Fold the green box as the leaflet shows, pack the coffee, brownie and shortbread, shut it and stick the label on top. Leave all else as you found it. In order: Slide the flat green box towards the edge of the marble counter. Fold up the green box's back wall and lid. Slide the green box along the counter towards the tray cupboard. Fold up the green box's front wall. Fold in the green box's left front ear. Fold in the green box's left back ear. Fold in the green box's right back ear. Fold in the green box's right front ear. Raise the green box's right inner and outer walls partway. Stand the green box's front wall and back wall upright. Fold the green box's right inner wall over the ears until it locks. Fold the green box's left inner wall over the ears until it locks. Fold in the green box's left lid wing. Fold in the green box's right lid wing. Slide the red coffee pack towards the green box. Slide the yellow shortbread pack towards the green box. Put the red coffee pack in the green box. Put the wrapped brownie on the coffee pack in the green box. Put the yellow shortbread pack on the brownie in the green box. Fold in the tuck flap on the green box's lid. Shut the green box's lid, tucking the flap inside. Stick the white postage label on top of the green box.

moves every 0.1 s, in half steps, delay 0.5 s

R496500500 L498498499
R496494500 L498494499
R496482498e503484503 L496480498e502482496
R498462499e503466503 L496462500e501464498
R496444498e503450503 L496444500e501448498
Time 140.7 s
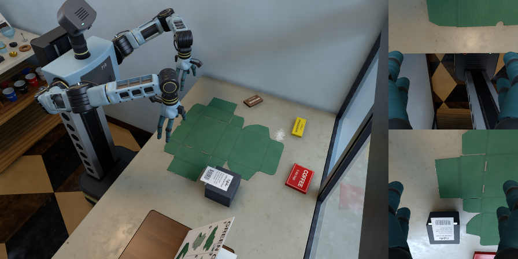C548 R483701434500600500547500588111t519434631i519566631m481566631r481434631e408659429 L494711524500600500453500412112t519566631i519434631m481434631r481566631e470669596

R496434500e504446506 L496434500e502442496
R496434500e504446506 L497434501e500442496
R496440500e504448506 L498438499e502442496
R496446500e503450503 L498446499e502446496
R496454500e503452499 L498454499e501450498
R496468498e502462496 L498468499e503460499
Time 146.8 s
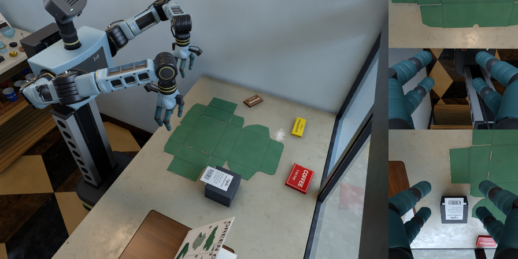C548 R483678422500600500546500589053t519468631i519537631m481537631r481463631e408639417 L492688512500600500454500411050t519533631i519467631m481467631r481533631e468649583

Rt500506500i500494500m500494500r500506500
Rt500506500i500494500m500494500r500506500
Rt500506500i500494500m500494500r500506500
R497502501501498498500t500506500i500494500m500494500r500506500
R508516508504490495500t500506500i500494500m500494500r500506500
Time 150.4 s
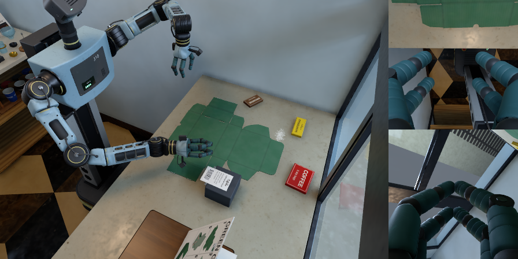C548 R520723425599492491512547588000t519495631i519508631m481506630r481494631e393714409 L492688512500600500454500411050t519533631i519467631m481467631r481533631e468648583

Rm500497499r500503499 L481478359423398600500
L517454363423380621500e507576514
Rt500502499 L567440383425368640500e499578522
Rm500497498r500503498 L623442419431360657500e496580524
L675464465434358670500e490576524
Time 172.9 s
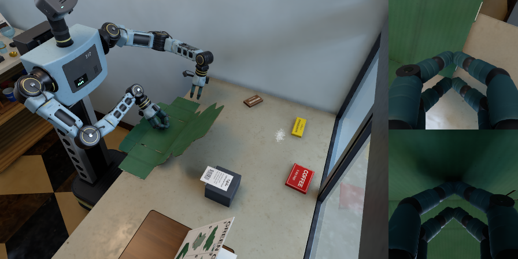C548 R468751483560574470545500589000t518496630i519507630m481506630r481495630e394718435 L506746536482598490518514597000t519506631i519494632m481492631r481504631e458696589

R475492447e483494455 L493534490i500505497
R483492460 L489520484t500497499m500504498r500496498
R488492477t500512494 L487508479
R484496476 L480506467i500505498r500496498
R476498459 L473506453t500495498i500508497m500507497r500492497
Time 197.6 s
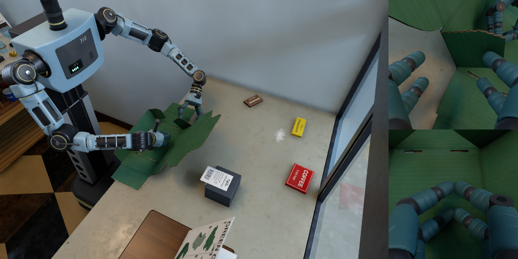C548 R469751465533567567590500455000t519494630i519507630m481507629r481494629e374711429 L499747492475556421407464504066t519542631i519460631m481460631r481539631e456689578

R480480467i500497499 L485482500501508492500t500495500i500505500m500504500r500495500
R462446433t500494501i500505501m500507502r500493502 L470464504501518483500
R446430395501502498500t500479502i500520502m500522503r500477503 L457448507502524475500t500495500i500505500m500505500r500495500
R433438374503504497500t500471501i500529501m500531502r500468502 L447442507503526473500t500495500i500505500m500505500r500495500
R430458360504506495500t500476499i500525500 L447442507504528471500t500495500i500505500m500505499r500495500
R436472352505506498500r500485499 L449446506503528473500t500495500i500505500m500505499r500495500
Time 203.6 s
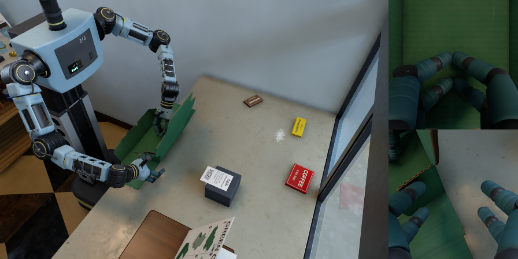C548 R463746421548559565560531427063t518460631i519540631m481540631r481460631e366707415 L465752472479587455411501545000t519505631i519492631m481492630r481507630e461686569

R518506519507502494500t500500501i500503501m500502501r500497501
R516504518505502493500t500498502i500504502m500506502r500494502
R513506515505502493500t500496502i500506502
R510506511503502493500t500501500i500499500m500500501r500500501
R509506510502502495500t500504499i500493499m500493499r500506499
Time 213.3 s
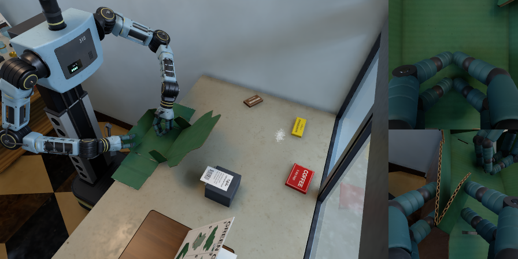C548 R431747457560550563580455460023t518480629i519520629m481517629r481483629e323714434 L465752472479587455410501545000t519506631i519493630m481492630r481507630e461686569

R508500501r500507498
Rt500504499i500493498m500495499r500507498
R506500501t500505499i500492497m500494498r500509497
R506500501t500506498i500490496m500492497r500511496
Rt500507498i500489495m500491496r500513495
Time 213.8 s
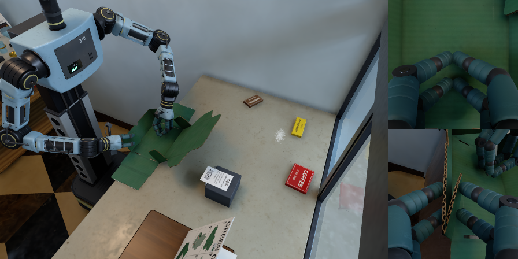C548 R431748459560550563579453461011t518485629i519513628m481510627r481487628e323714435 L465752472479587455410501545000t519506631i519493630m481492630r481507630e461686569

R505500498t500503499i500494498m500496498r500507498
R502500495t500499500i500501500m500501500r500499500
R502500490t500497500i500502500m500503500r500498500
R500500485t500496500i500504500m500504500r500496500
R498500479501500503500t500488501i500512501m500514502r500489501
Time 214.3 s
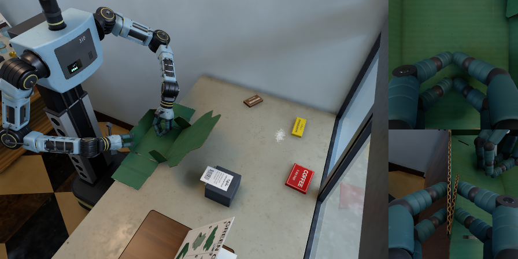C548 R431748459560550563579454461005t518489629i519511628m481507628r481489628e323715435 L465752472479587455410501545000t519506631i519492631m481492630r481507630e461686569

R496498479502500505500t500472501i500528501m500527503r500473501
R496498479504500506500t500476501i500531500m500525502r500475501
R497498477t500486501i500523500m500518502r500484501
R499498473504502506500t500497501i500507501m500510501r500495501
R499498467505502509500i500498501m500505500
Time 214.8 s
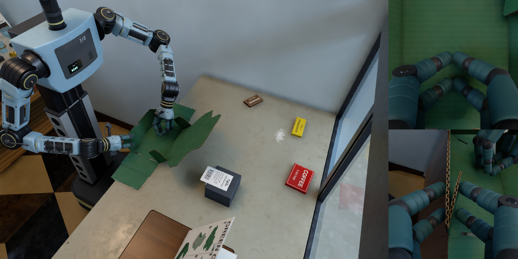C548 R431747457560550563579453461014t518484629i519515629m481511628r481484629e323714435 L465752472479587455410501545000t519506631i519492631m481492630r481507630e461686569

R490500452509504515500
R474506434512502523500i500497500
R470508434512502523500i500498500
R478506455
hold
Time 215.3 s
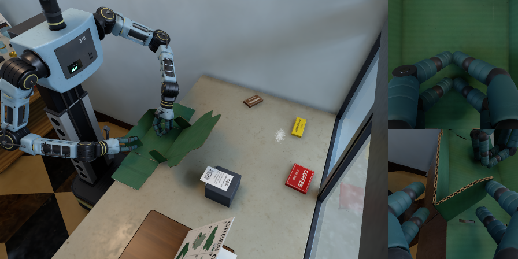C548 R429747452559550563581457459068t518460631i519544631m481538631r481460631e323713432 L465752472479587455410501545000t519506631i519492631m481492630r481507630e461686569

R500502496
hold
hold
hold
R496484465484484493500t500504500i500495500m500495500r500505500
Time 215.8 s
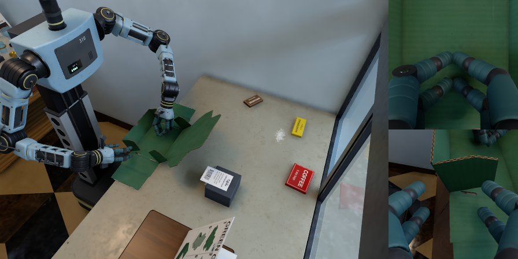C548 R424747441553553566584470455064t518460631i519541631m481540631r481460631e323711426 L465752472479587455410501544000t519506631i519492631m481492630r481507630e461686569

R487464431470466484500
R480452406460454478500t500505499i500495500m500495500
R479450403456450476500t500505500i500495500m500495500r500505500
R481462415454450475500t500505500i500495500m500495500r500505500
R480476430455450474500t500502500i500497500m500497500r500503499
R480494445456450472500t500507499i500489499m500489499r500511498
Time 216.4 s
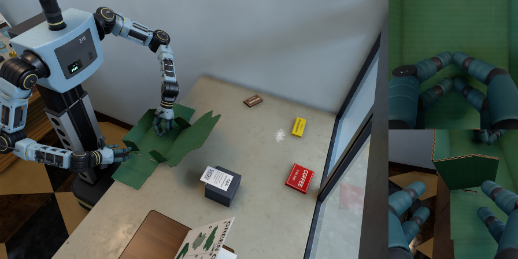C548 R424747439553554566585469457062t518461631i519539631m481539631r481461631e323710425 L465752472479587455410501545000t519506631i519492631m481492630r481507630e461686569

R481508459456450470500t500503500i500496500m500496500r500505500
R481518470457452468500t501500500i500500501m500501500r500499500
R482526477455452467500i500503500
R485530485455452467500t500498500
R487540490459454469500
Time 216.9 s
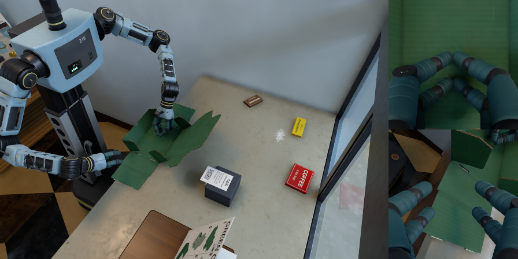C548 R419738421541566563585447501048t518468631i519532631m481532631r481468631e325703412 L465752472479587455410501544000t519506631i519492631m481492630r481507630e461686569

R488572497470468478500i500501500
R488600501483482488500
R494586504
R500550509
R517516525
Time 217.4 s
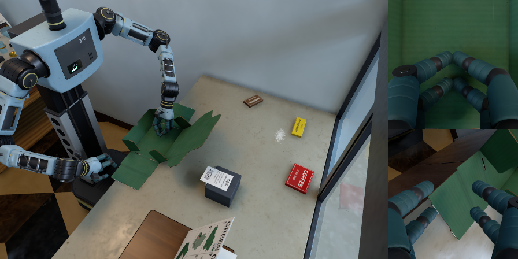C548 R414742413537576554561437547044t519470631i519530631m481530631r481470631e322699409 L465752472479587455410501544000t519506631i519492631m481492630r481507630e461686569

R535504544
R544500559
R543494561
R533470545e512512507
R519442526
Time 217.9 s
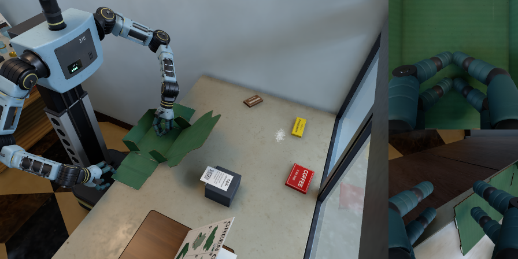C548 R411757413537578550547438563045t518469631i519530631m481531631r481470631e321701413 L465752472479587455410501545000t519506631i519492631m481492630r481507630e461686569

R518416514
R521400516
R528392530
R533392545
R537402560r500501500
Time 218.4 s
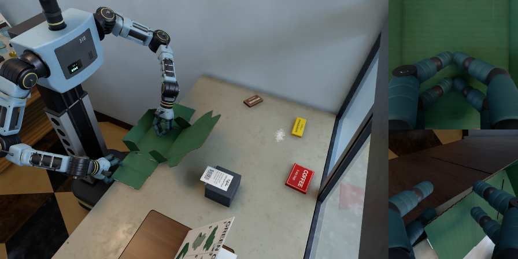C548 R418756423537579549547439563045t518469631i519530631m481531631r481469631e325705414 L465752472479587455410501545000t519506631i519492631m481492630r481507630e461686569

R540414572r500503500
R545432581 Li500504498
R546448584
R543464580r500504500e563524515
R537474569
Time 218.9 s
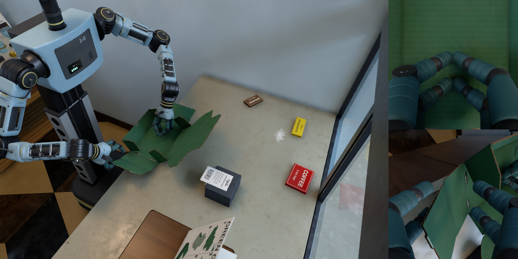C548 R422736428537579549547439563045t518469631i519530631m481531631r481468631e328703410 L465752472479587455410501544000t519506631i519492631m481492630r481507630e461686569

R520468533
R504456500r500503500
R497438488
R498430495501504503500t500494500i500506500m500506500r500496500
R501454512497520512500t500493500i500508500m500507500r500492500
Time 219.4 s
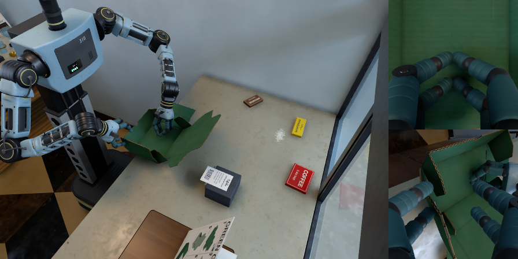C548 R430722445537579549547439564045t518469631i519530631m481531631r481468631e340705410 L465752472479587455410501545000t519506631i519493630m481492630r481507630e461686569

R503490523495540522500t500494500r500492500
R502520531492554529500
R501530533490562533500m500502500
R501532533490564533500e546500505 Li500503499
R501532533490564533500e554484491
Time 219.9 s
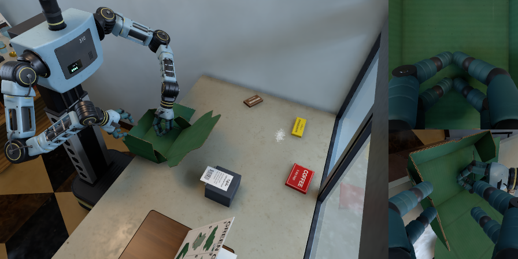C548 R432711447537579549548439563047t518468631i519532631m481532631r481470631e347705408 L465752472479587455410501544000t519506631i519493630m481492630r481507630e461686569

R501532533490564533500e561470481
R502534531489564535500e569464482
R501530527489564535500e575462487
R504530526489564535500e579460493
R508534527492564534500e577462499
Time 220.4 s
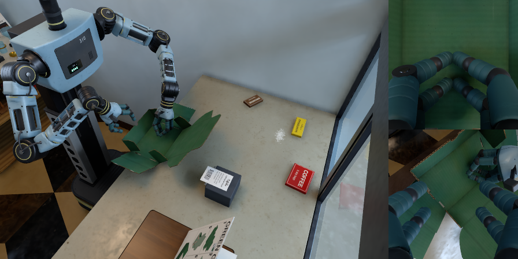C548 R431713453535589531578454543059t518462631i519538631m481538631r481462631e354705410 L465752472479587455410501545000t519506631i519493630m481492630r481507630e461686569

R513544530495564531500e574464506
R520554529496566529500e566466509
R524564524497564527500e558470512
R528586515500548520500e535488515
R533606504501530512500e512508516
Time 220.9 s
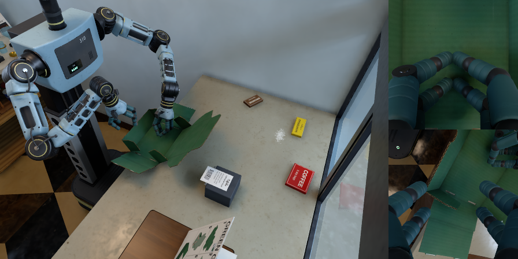C548 R431720459521597509598478504059t518462631i519538631m481538631r481462631e369699407 L465752472479587455410501545000t519506631i519492631m481492630r481507630e461686569

R550616485502514505500
R564612474
R559590471
R539564482
R519540491
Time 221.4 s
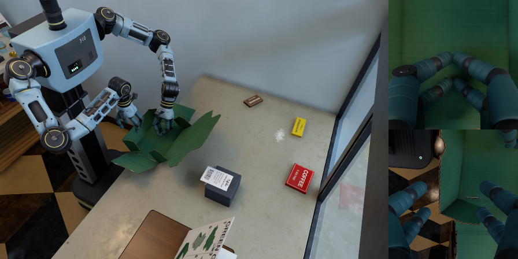C548 R434732464502600500592498461059t518462631i519538631m481538631r481462631e382692409 L465752472479587455410501545000t519506631i519492631m481492630r481507630e461686569

R509528495r500501500
R505518498
Rt500501500
R503512499500500500500r500502500
Rm500501501
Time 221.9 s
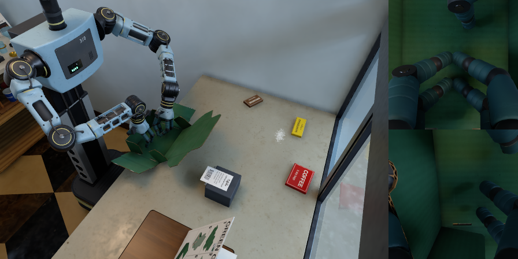C548 R444752460499600500589501455060t518461631i519538631m481538631r481461631e384695414 L465752472479587455410501545000t519506631i519492631m481492630r481507630e461686569

hold
Ri500501501m500502501
L502500505
Rt501501501 L504456511504502500500
Ri500502501 L511420516506508496500
